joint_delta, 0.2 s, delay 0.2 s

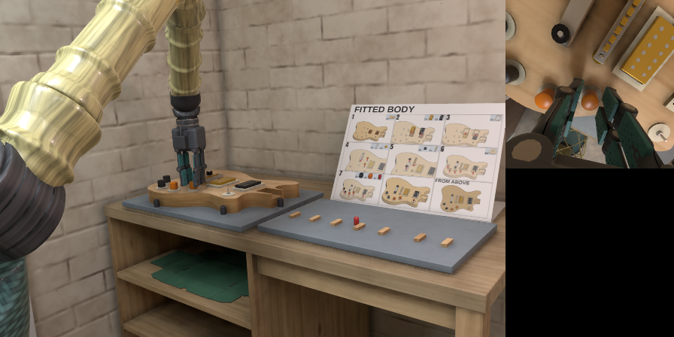R joints 134 3 32 90 -31 -54 36, 785 27 972, 1 0 -100, 10 -99 0, 29. Torso joints 571. Camera -277 -815 1257, 84 51 -20, 50 -86 -6

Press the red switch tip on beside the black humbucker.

R504501501499502496498500
